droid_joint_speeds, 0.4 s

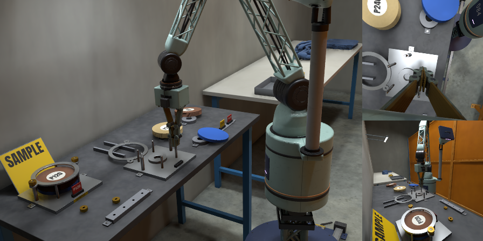R joints -20 22 132 0 26 -45, 531 182 942, 0 0 -100, -91 42 0, 0. Torso joints 66. Base. Camera 257 1657 1619, 15 -92 -36, -99 -14 -6

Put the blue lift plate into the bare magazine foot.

[0.00, -0.02, -0.01, 0.00, 0.03, 0.00, 1.00, 0.001, 0.000, 0.000, 0.000]
